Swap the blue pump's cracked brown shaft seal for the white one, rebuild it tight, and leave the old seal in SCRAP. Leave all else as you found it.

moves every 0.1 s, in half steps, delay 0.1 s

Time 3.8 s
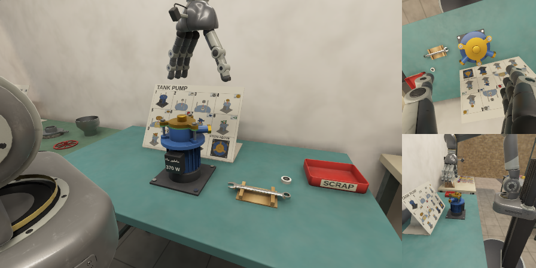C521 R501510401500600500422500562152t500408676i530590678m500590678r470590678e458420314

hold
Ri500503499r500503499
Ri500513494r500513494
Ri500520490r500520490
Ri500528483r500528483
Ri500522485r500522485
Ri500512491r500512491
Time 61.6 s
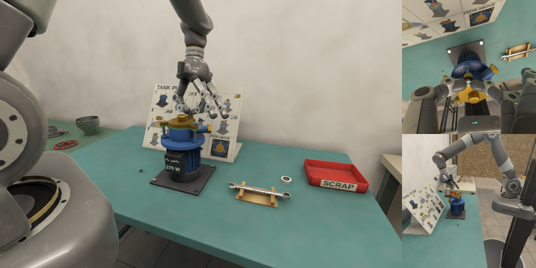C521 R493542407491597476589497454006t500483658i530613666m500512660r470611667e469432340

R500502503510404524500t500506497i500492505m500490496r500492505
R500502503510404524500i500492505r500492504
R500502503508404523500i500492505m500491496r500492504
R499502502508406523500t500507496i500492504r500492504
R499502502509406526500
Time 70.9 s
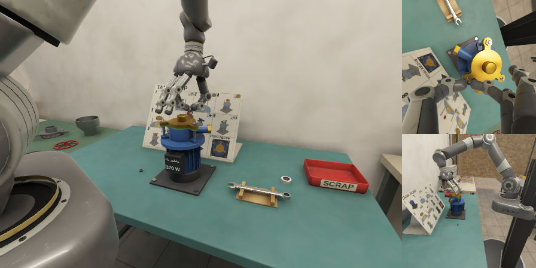C521 R493539407491597476424478439005t500484658i530595676m500513661r470595676e494438331

hold
R482486497500512497500
R459472496500526493500
R430478495502544487500e444464485
R412496497504562483500e414454491
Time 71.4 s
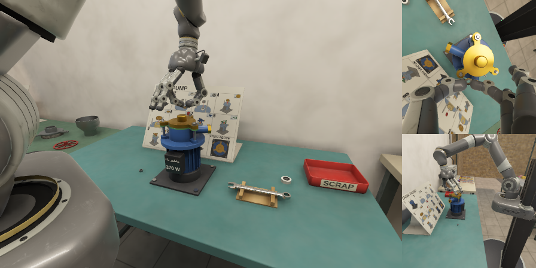C521 R484535407492597479412483456005t500484658i530595676m500512661r470595676e487433329

R415510496504568483500e403456493
R423516495506570485500e422468489
R433524495508570486500
R437530495506570487500
R441532498508570489500
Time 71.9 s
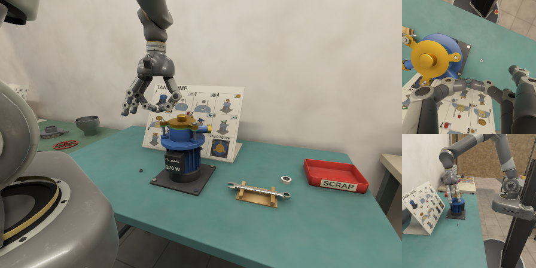C521 R463541406496599488402499522005t500484658i530595676m500512661r470595676e468426327

R448536498510568490500
R452538496509568491500
R457542495509568494500
R459546496511568495500
R463548496511566495500
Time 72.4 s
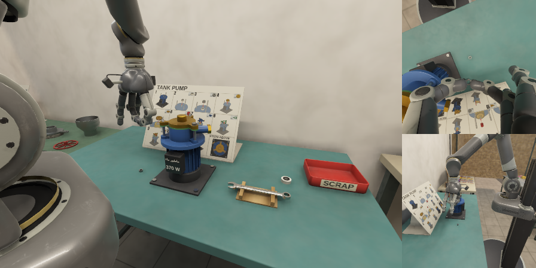C521 R451551405499600497432502573005t500484658i530595676m500512661r470595676e461424327

R468552497510564497500
R471554499511564498500
R475558497513564499500
R476564496512562501500
R481570496512562501500
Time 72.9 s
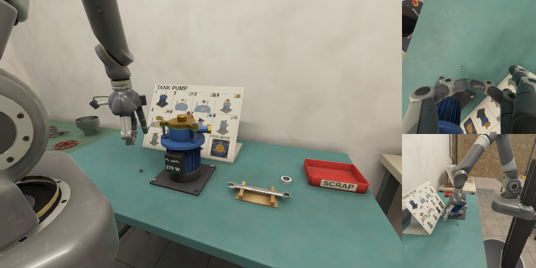C521 R442567405503600506489494599005t500484658i530595676m500512661r470595676e456426333

R487578498512560501500
R490580498512556504500
R494570498510540502500
R498556499507524500500
R501538498
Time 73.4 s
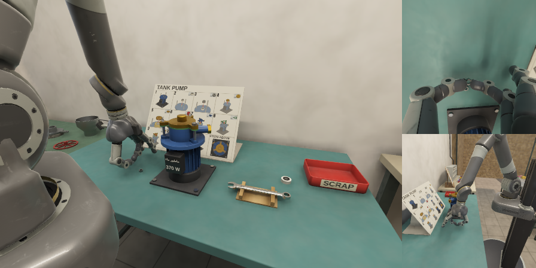C521 R439587404506599513537486592005t500484658i530595676m500512661r470595676e447432346

R501522498
R501510498500500500500
hold
hold
Rt500504498m500492496
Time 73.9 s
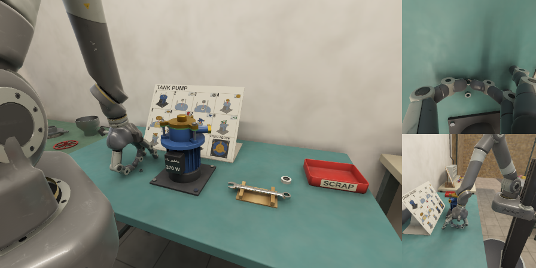C521 R439591404506599513539485591005t500484658i530595676m500512661r470595676e444435350

Rt500501499m500498499
Rt500499500m500501500
Rt500497500m500503500
Rt500496500m500504500
Ri500510495m500505500r500510495
Ri500516491r500519490
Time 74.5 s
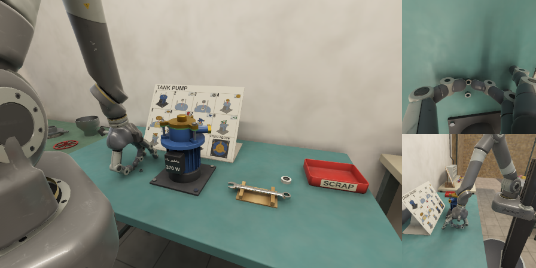C521 R439591404506599513539485591011t500481658i530595676m500515661r470595676e444435350

Ri500517490r500519489
Ri500515490r500515490
Ri500512492
Ri500509494r500506495
Ri500507494r500505496
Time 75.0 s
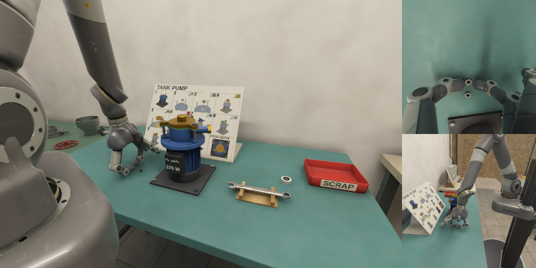C521 R439591404506599513539485591015t500480658i530617663m500518661r470617664e444435350

Ri500504496r500505496
R500492500
R500462500r500505496
R503430500
R504404498
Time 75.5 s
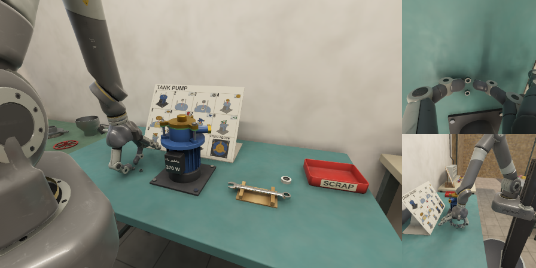C521 R439585404506599514539485591015t500480658i530624657m500518661r470624658e446431343

R507392497
R510388497r500502498
R513388495499510502500
R520392492501542508500
R525400493503574517500r500503497
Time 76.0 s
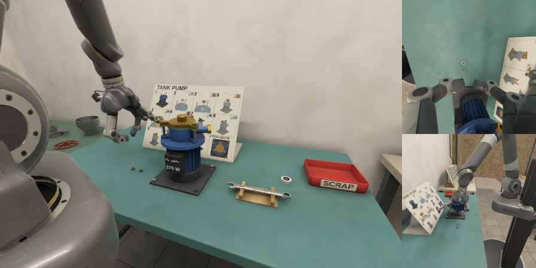C521 R442555403506599514546485587015t500480658i530624657m500518661r470623659e448420318

R529412491503586519500
R531426490502590518500
R532434489501592520500
R535442488500592522500
R539450486500590522500
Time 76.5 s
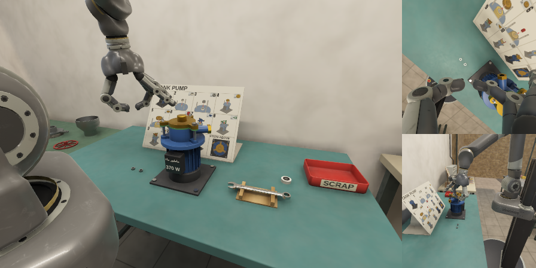C521 R450533400500599515597497522015t500480658i530624657m500518661r470623659e446417302

R543454484499588519500
R547460482496588519500
R550468481496588519500
R553478481495588521500
R555484480495588521500
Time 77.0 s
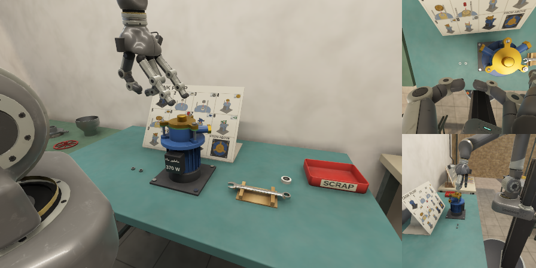C521 R463522395494598517578515440015t500480658i530624657m500518661r470622659e446417294

R558492480493588520500
R559498478491588520500
R559506478491588520500
R559514478491588520500
R562522478490588522500
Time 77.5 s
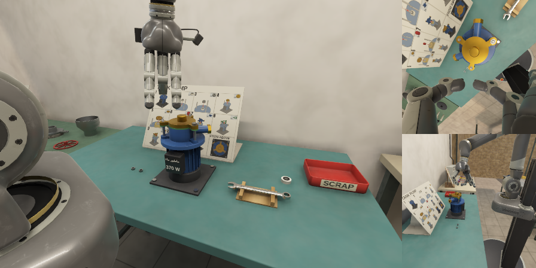C521 R477521390488598517509518402015t500480658i530624657m500518661r470622659e447417295

R566530475490586522500
R568542477488584521500
R562552478487576518500
R542554485492550511500
R517546493495526507500
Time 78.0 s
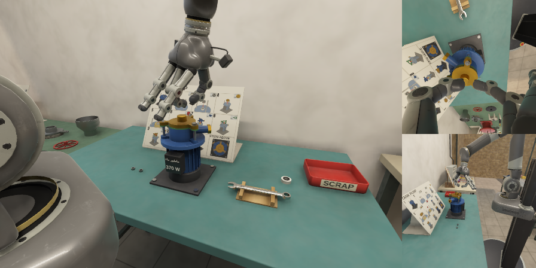C521 R496532383482597519428500430015t500480658i530624657m500518661r470622659e455418304

R505524496
hold
R500498500501500498500
hold
hold
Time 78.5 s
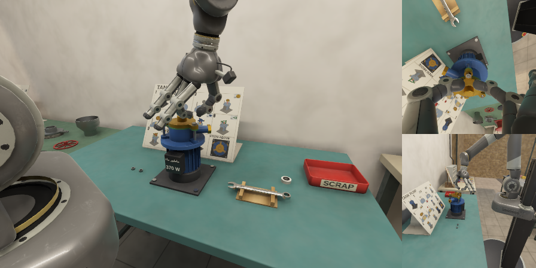C521 R497537383482597519423498436015t500480658i530624657m500518661r470622659e456418305

hold
hold
R500514500t500501500
R501526498500502500500
R501528498
R500522500
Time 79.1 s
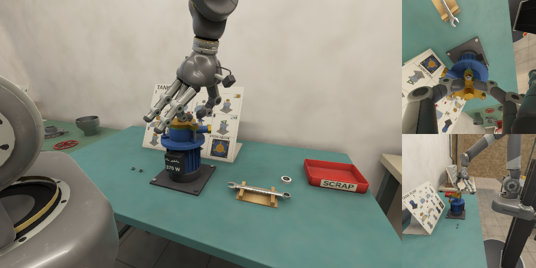C521 R498541383482597519423498437014t500480658i530624657m500518661r470622659e457418307

R500512500
Rm500499499
hold
hold
Rt500504500m500496500r500502498
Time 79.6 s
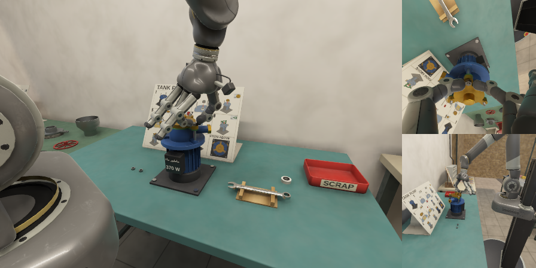C521 R498543382482597519423498437014t500480658i530624657m500517660r470622659e458419308

Rt500505500m500495500
hold
R500500500500496500500t500498500m500495500
R500502500503478495500t500500499m500498499
R500502500509456491500t500502498i500498503m500496497r500501499
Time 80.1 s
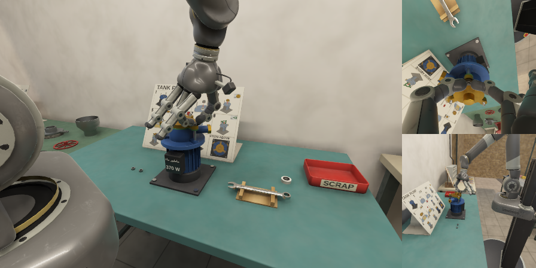C521 R497543382482597519428500431007t500483658i530624657m500513660r470621660e458419308

R502500501512434486500i500496504r500499501
R502500501516416484500t500504498i500494505m500496498r500497502
R502500501517410483500i500492506r500497502
R503500500517410483500t500504498i500492506m500494498r500496503
R501500498517410483500t500505498i500492506r500492506
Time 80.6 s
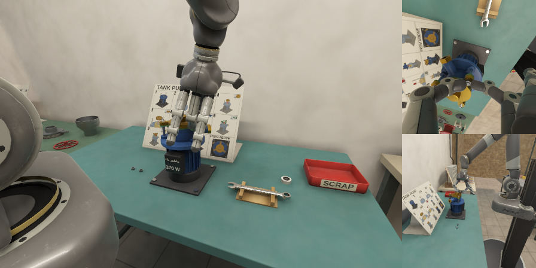C521 R498543382482597519489517402007t500483658i530617663m500513659r470617663e458419308

R500502500517408483500t500506497i500492505m500493497
R502502501515408481500i500492505m500493497r500492505
R500502500515410481500t500507496i500492505m500492497r500494504
R500502500517410483500i500492505r500493504
R500502500517410483500i500492505r500493504
